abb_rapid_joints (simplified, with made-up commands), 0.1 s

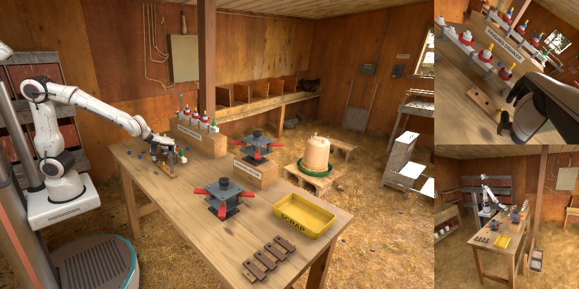R joints 33 -3 123 35 45 -88, 531 -168 920, 5 2 -100, 98 19 5, 12, tips 24 43 154, 25 90 157, 9 62 105, -14 57 94, -30 55 84. Torso joints 402. Base. Camera 76 -1236 1522, 56 72 -41, 79 -61 0
MoveAbsJ [33.4,-2.6,123.1,35.2,45.0,-88.2], v10, fine, tool0;
g_MoveTo 11.7;
Set_thumb [24.3,43.0,154.4];
Set_index [24.6,90.1,156.7];
Set_middle [8.7,62.0,105.5];
Set_ring [-13.9,57.1,93.6];
Set_little [-30.5,55.3,84.4];
Set_torso [402.1];
Set_base [0.0,0.0,0.0];

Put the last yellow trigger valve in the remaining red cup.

MoveAbsJ [33.3,-2.4,123.5,35.7,44.2,-88.6], v50, fine, tool0;
g_MoveTo 12.5;
Set_thumb [23.8,42.3,155.2];
Set_index [24.4,90.2,156.6];
Set_middle [8.4,62.3,105.1];
Set_ring [-14.0,57.1,93.1];
Set_little [-30.3,54.7,83.6];
